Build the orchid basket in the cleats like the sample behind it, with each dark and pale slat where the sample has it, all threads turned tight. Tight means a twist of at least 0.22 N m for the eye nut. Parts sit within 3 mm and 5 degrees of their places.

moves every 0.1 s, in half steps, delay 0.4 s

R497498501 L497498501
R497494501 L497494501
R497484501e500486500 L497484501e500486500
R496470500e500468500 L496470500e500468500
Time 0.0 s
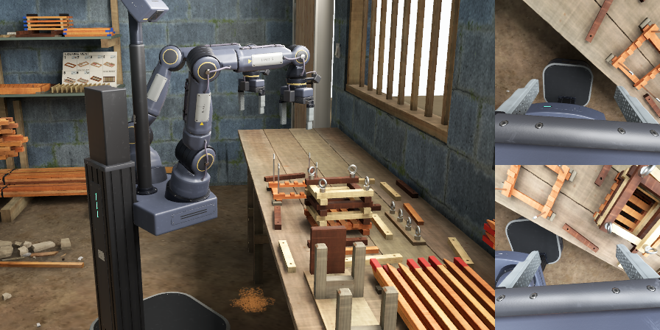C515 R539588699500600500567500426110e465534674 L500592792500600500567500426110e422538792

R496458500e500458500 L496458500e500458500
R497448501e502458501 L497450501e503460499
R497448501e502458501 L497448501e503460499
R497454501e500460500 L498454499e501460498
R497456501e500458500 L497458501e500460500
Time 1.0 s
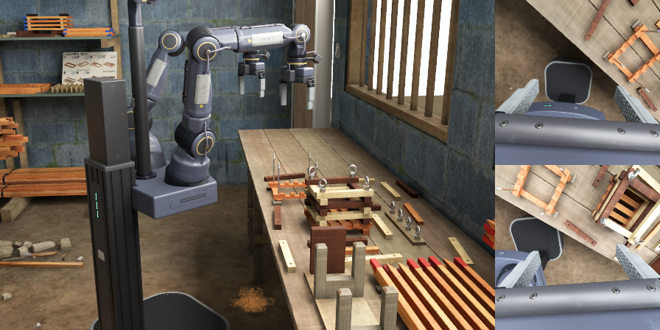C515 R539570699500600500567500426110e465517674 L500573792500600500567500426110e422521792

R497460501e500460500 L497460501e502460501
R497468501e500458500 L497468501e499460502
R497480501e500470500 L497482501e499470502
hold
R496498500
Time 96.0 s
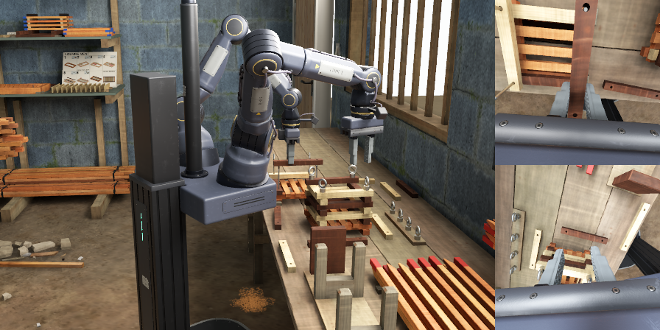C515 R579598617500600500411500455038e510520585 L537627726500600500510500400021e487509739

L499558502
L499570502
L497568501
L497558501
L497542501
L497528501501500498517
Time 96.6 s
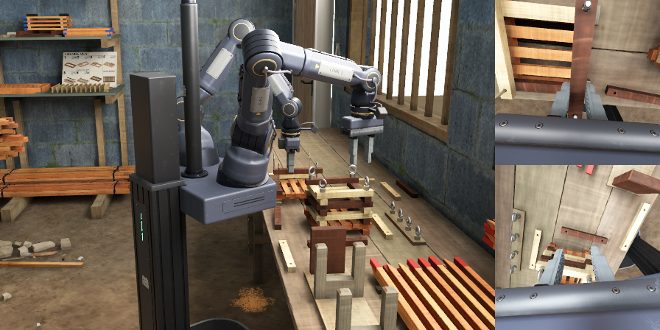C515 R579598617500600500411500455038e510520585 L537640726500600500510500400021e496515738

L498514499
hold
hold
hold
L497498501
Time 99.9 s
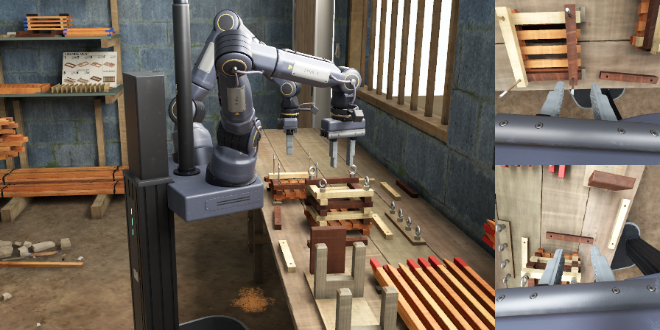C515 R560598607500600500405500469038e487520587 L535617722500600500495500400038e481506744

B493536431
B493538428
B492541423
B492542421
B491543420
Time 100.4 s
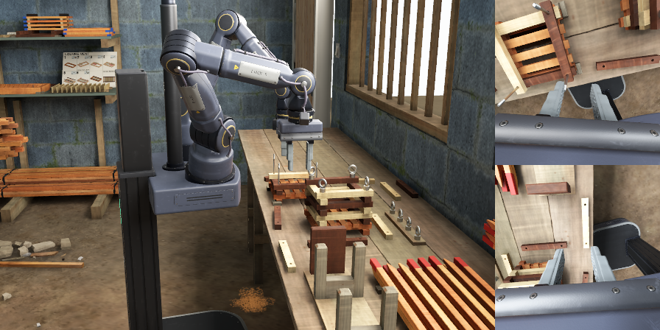C515 R528598599500600500400500492038e452520596 L531617717500600500471500404038e484506751

B491544418
B492544417
B492545414
B492543418
B492544418
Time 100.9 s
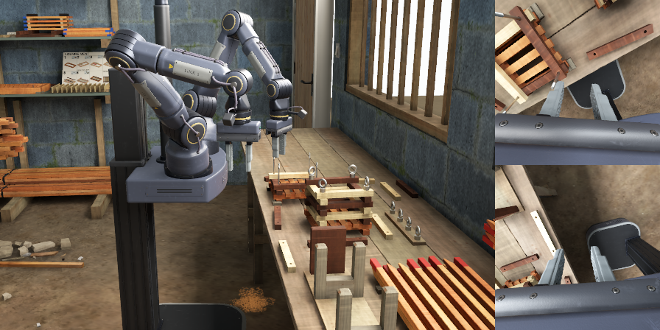C515 R487598600501600500402500522038e413520620 L524617712500600500444500417038e489506758

R499498502 B492543420
B492543419
B492540423
B492540424
B492537430
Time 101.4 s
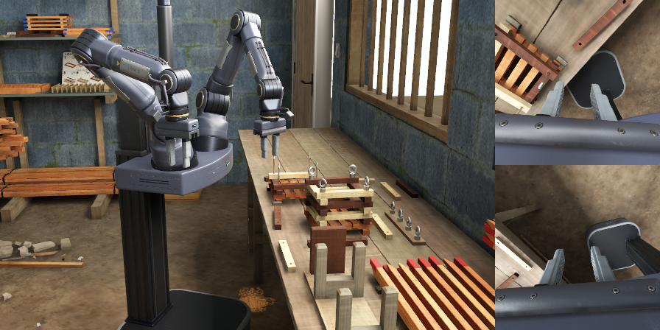C515 R445598614501600500415500552038e381520657 L516617708500600500421500439038e498506763

B493536432
B493533438
B493531442
B494528447
B495525452
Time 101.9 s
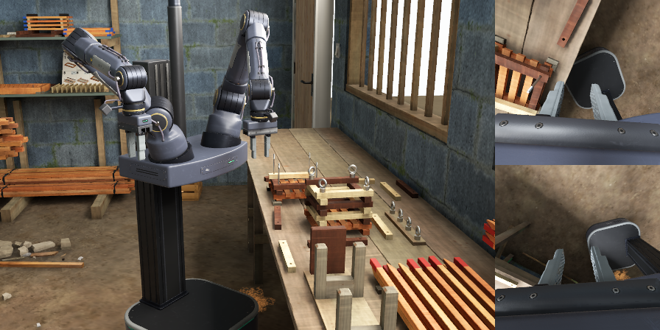C515 R414598637501600500432501573038e364520695 L508617707500600500407500464038e506506765

B495522457
B495519465
B496516470
B497512477
B498508484
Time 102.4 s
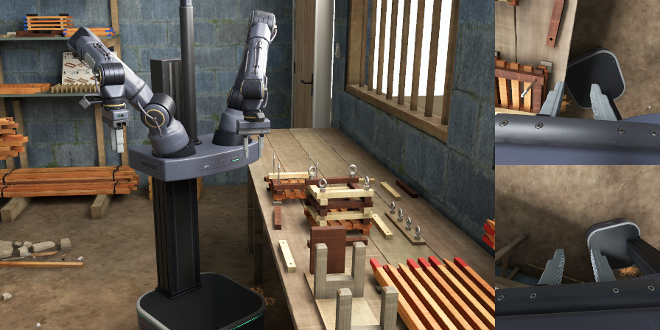C515 R396598658501600500448500585038e359520724 L502617708500600500402500482038e511506765

B499505491
hold
hold
hold
hold
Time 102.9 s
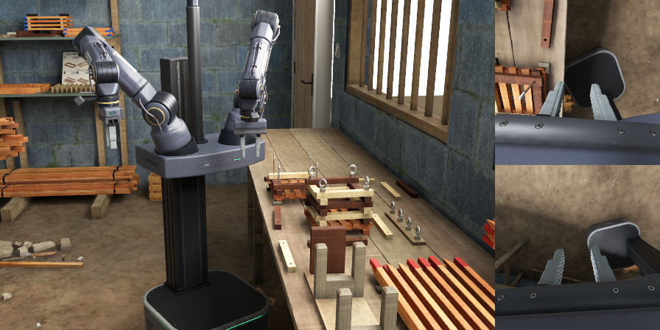C515 R390598667500600500455500589038e359520736 L500617709500600500400500490038e514506765

L506476509500498500500
L518458516500492500500
L544466535500482500500
L567490555500474500500
L580504564500468500500
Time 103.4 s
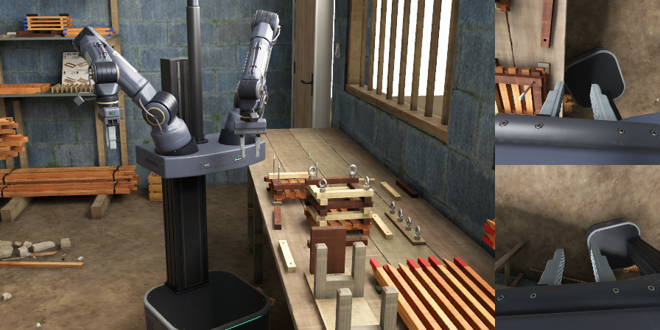C515 R390598667500600500455500589038e359520736 L501615709500600500401500490038e514505767

L582510568500466500500
L581512567500466500500
L582512568500466500500
L584512566500466500500
L582512565500466500500
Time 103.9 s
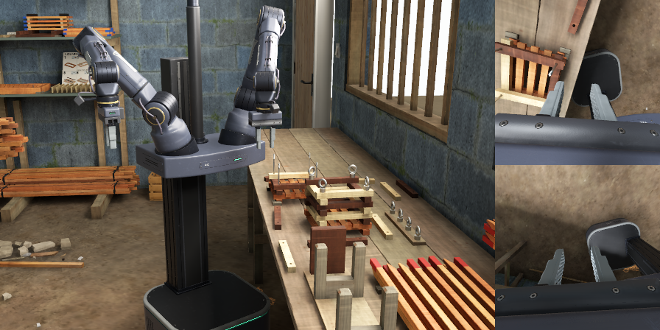C515 R390598667500600500455500589038e359520736 L518613723500600500406500466038e520501781

L584512569501466498500
L584512569501466498500
L584512566500466500500
L584512566500466500500
L582512565500466500500
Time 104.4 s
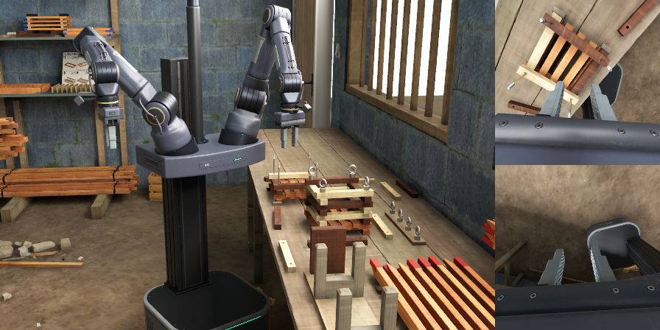C515 R390598667500600500455500589038e359520736 L541616741500600500422500437038e526501793

L582514565501466498500
L582518565501466498500
L580522564500466500500
L579534563500468500500
L573544559500470500500
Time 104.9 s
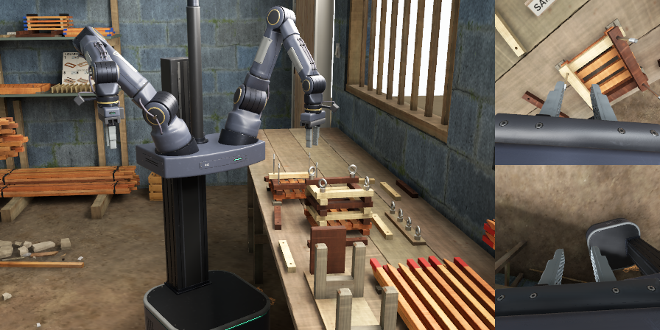C515 R390598667500600500455500589038e359520736 L563620759500600500447500415038e531502799

L573550557500470500500
L572552558501470498500
L566548552501472498500
L561544549500474500500
L547534538498480499500
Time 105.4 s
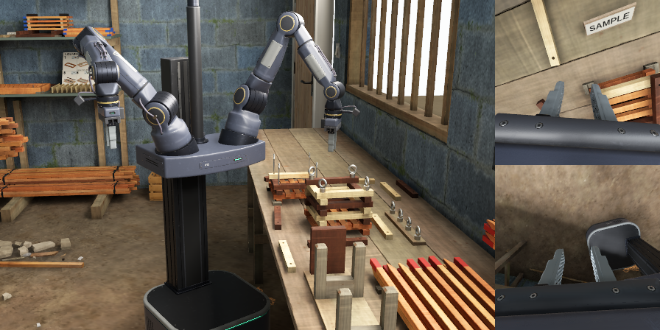C515 R391598667500600500455500589038e359520736 L585630776499600500475499403038e542508794

L532524528499486497500
L516512515
hold
L499498502500500500500
hold
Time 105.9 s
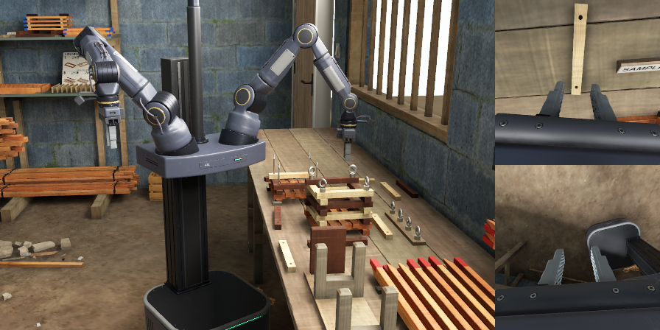C515 R391598667500600500455500589038e359520736 L599641787500600499496499400038e555518792

hold
hold
hold
L498500499
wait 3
L501514498
L503532495
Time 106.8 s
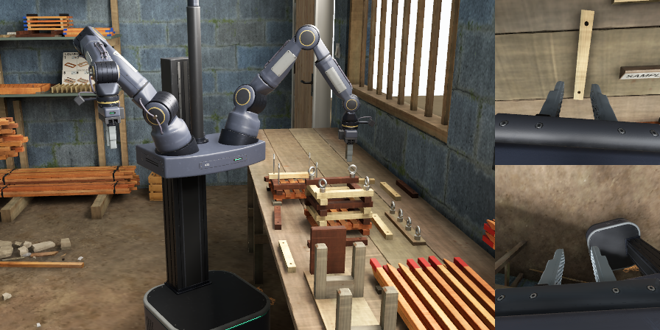C515 R391598667500600500455500589038e359520736 L600642788500600500497500400038e556518792

L506550494
L509562494
L508566495
L504560498
L500548500
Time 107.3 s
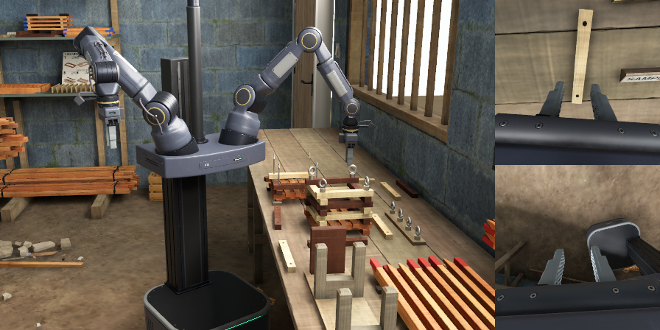C515 R391598667500600500455500589038e359520736 L601648787500600500497500400038e560523790

L500534500
L499516502
hold
hold
hold
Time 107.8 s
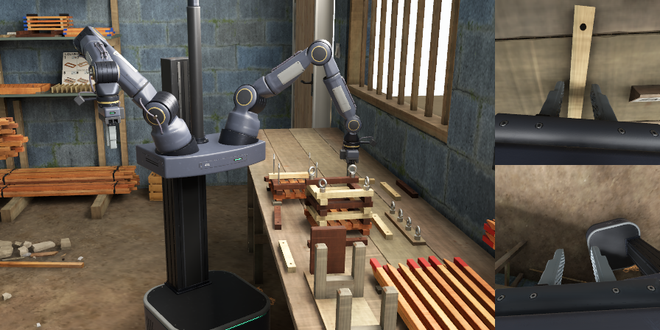C515 R391598667500600500455500589038e359520736 L602663786500600500497500400038e568534788

L500498500500500500462
hold
hold
hold
hold
hold
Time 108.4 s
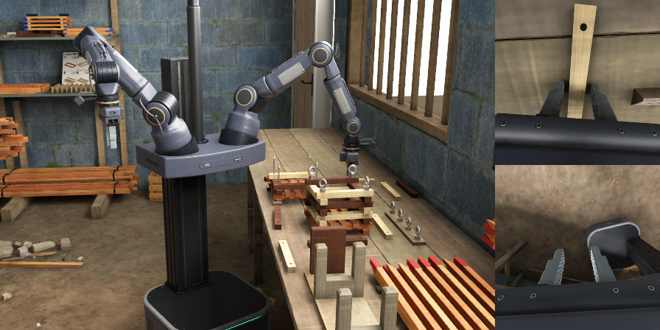C515 R391598667500600500455500589038e359520736 L602664786500600500497500400038e568534788

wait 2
L496474500500502500500
L489450498500506500500
L472434489500516500500
L454424480500526500500
L439422473500534500500
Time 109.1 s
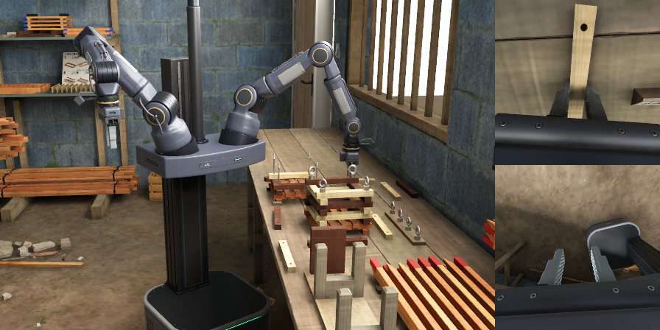C515 R391598667500600500455500589038e359520736 L601662786500600500496500400021e567533788

L433426471500536500500
L430424469500538500500
L431426470502538501500
L431426467502540501500
L431430467500540500500
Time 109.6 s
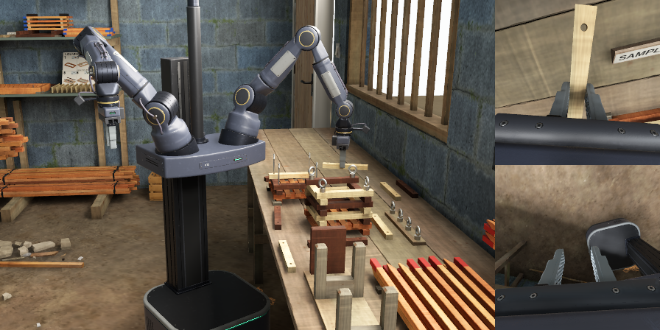C515 R391598667500600500455500589038e359520736 L589642779501600500471500404021e551515790

L426440467499542502500
L419452464499546502500
L410470459502550501500
L407488456502552501500
L408498455499554502500
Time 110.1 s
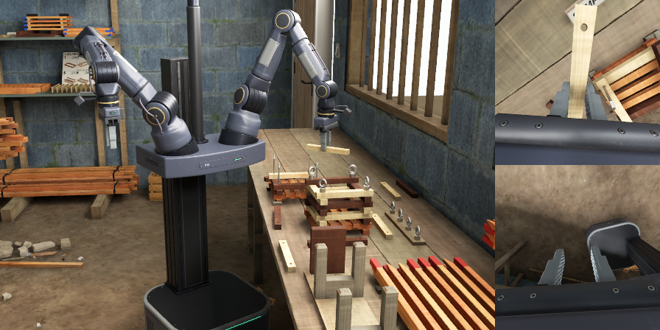C515 R390598667500600500455500589038e359520736 L570623770501600500438500422021e532503801

L408500455499554502500
L412500460499550502500
L421500463499544502500
L437500471499536502500
L454500480500526500500
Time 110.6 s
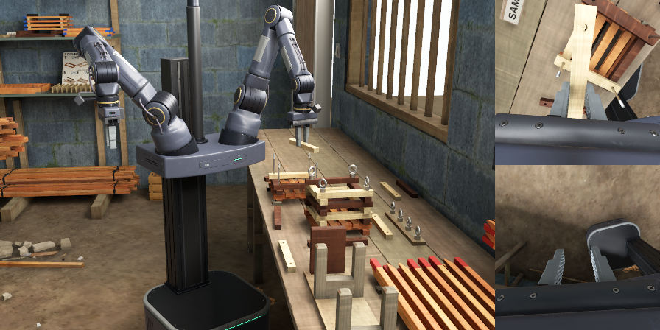C515 R390598667500600500455500589038e359520736 L544619757500600500408501462021e527501805

L478500490500512500500
L494500498499504502500
hold
hold
L502498501
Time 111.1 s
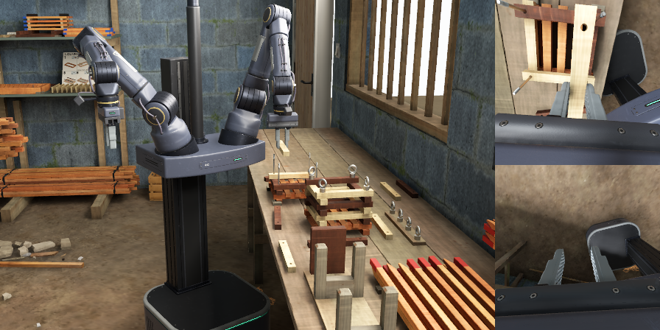C515 R390598667500600500455500589038e359520736 L529619750501600501400501490021e526500800

hold
L495502497
L486506489
L480510480500498500500
L478514479
L482518484
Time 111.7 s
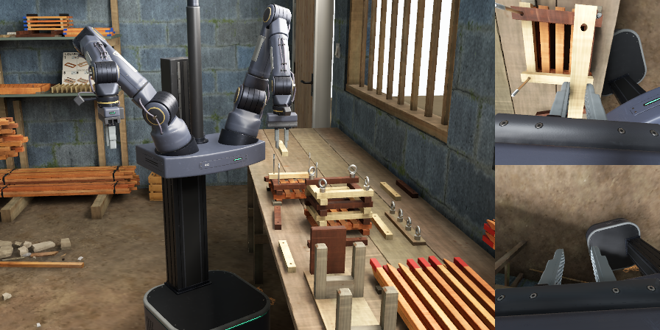C515 R390598667500600500455500589038e359520736 L529619750500600500400500491021e526500799

L490518493
L496516500
L501512503
L501510503
L501512503
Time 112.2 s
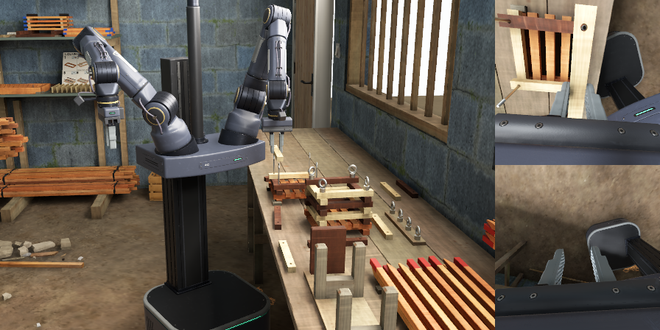C515 R390598667500600500455500589038e359520736 L524624745500600500401500490021e526501790

L501510503
hold
L502500501
hold
hold
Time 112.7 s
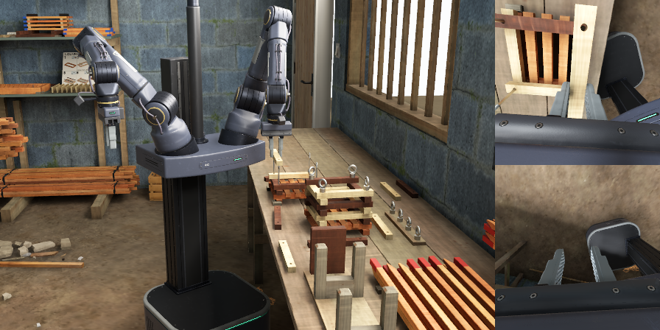C515 R390598667500600500455500589038e359520736 L524627745500600500401500490021e526502786

hold
hold
L501500503
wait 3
L501524503
L501550503
L501564503
L501568503
L501556503
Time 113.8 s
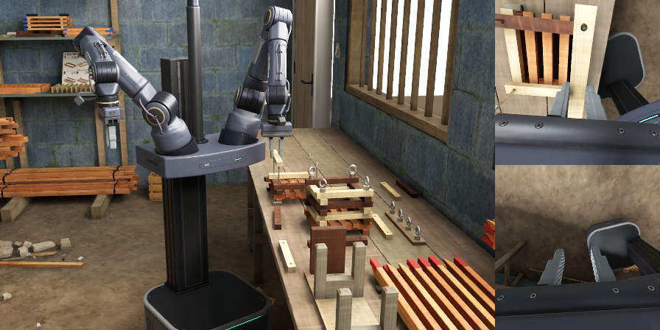C515 R390598667500600500455500589038e359520736 L524630745500600500401500490021e527503783

L499538502498500499517
L499518502
L501504503
hold
hold
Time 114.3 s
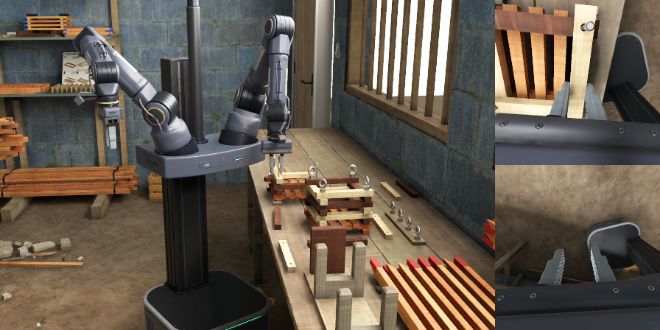C515 R390598667500600500455500589038e359520736 L524645745500600500401500490021e527511763

hold
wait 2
L500476500
L499450497
L500430486500502500500
L500422471
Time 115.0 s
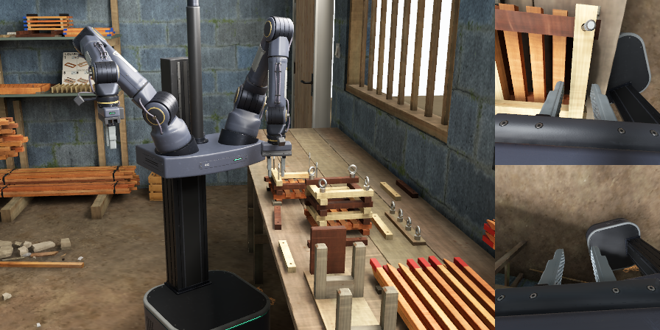C515 R390598667500600500455500589038e359520736 L524646745500600500401500490038e526511762

L502422453500502500500
L500430438500504500500
L500452419502506501500
L499480406500506500500
L499510402500506500500e494526420
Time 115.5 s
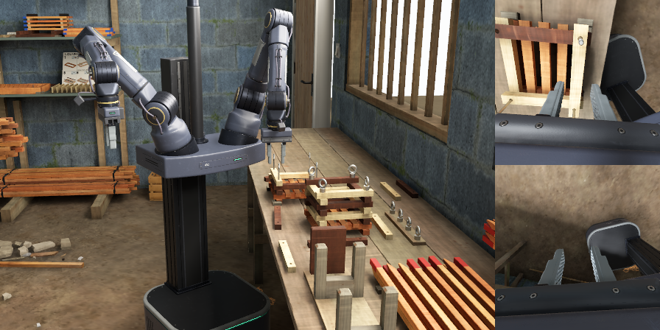C515 R390598667500600500455500589038e359520736 L524628738500600500400500491038e527503781

L500530405e494536410
L501548417499504502500
L499564423497506501500
L502572427
L501572429498504499500
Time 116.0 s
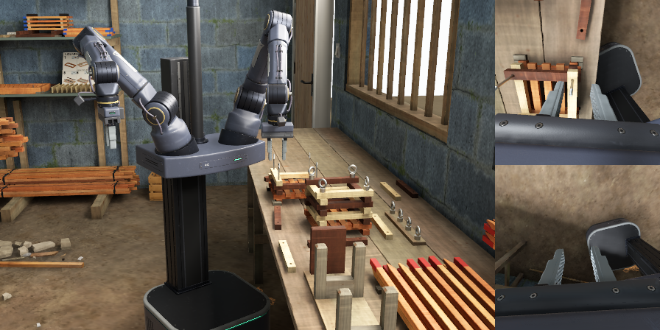C515 R390598667500600500455500589038e359520736 L524624714500600501400500496038e526508767

L501566436
L501560443498504499500
L501546458
L501534469
L500516486499502502500
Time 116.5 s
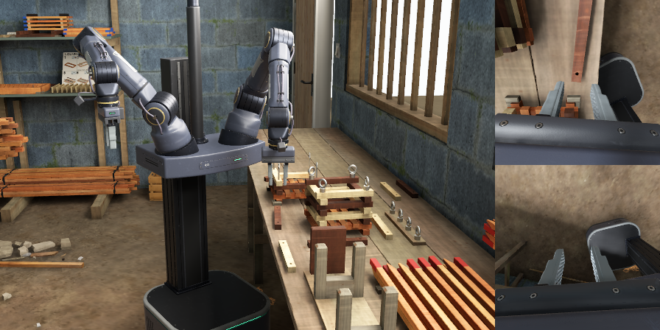C515 R390598667500600500455500589038e359520736 L524643693500600501400500500038e526525744

hold
hold
hold
L501514498
L500530496
